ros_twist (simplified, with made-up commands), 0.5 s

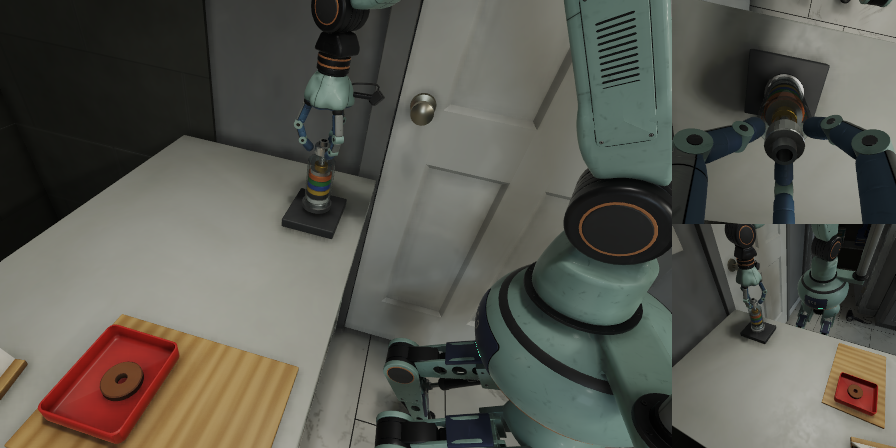R 426 -178 184, 1 0 -100, 33 94 0, 39, tips 0 -27 147, 24 14 147, -23 13 147. Base. Camera 282 487 521, 11 -78 -62, -96 -23 13

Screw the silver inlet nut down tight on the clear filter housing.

twist: {linear: {x: -0.001, y: 0.002, z: 0.001}, angular: {x: 0.00, y: 0.00, z: 1.95}}
gripper: {position: 0.038}
thumb: {thumb_x: 0.000, thumb_y: 0.000, thumb_z: 0.000}
index: {index_x: 0.000, index_y: 0.000, index_z: 0.000}
middle: {middle_x: 0.000, middle_y: 0.000, middle_z: 0.000}
cmd_vel: {linear: {x: 0.000, y: 0.000}, angular: {z: 0.000}}
